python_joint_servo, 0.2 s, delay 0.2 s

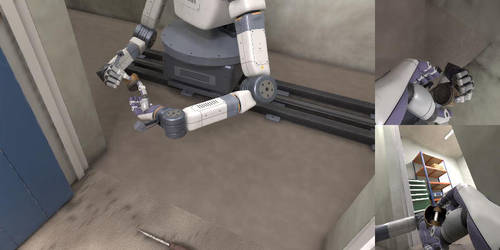R joints 21 8 -38 74 139 -59 -64, 450 114 234, -38 92 -8, 59 31 74, 20, tips 11 22 123, 16 70 125, 6 45 63, -10 43 56, -22 42 51. L joints 6 34 -9 89 113 -80 80, 460 166 214, -8 -90 42, -20 43 88, 73, tips 15 -3 124, 21 -91 125, 4 -91 125, -13 -91 121, -28 -93 108. Torso joints 15. Base. Camera 744 891 746, -42 -61 -67, -82 57 1
right.servo_j([0.358, 0.143, -0.662, 1.286, 2.418, -1.029, -1.116])
right.gripper.move(0.020)
right.move_thumb(0.011, 0.022, 0.123)
right.move_index(0.016, 0.070, 0.125)
right.move_middle(0.006, 0.045, 0.063)
right.move_ring(-0.010, 0.043, 0.056)
right.move_little(-0.022, 0.042, 0.051)
left.servo_j([0.111, 0.600, -0.160, 1.553, 1.977, -1.397, 1.394])
left.gripper.move(0.073)
left.move_thumb(0.015, -0.003, 0.124)
left.move_index(0.021, -0.091, 0.125)
left.move_middle(0.004, -0.091, 0.125)
left.move_ring(-0.013, -0.091, 0.121)
left.move_little(-0.028, -0.093, 0.108)
torso.move(0.015)
base.move(0.000, 0.000, 0.000)

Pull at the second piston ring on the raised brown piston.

right.gripper.move(0.005)
right.move_thumb(0.019, 0.064, 0.106)
right.move_index(0.021, 0.033, 0.108)
right.move_middle(0.006, 0.044, 0.063)
right.move_little(-0.021, 0.041, 0.052)
left.servo_j([0.241, 0.635, -0.271, 1.454, 2.009, -1.553, 1.593])
left.move_index(0.021, -0.090, 0.125)
left.move_middle(0.004, -0.091, 0.126)
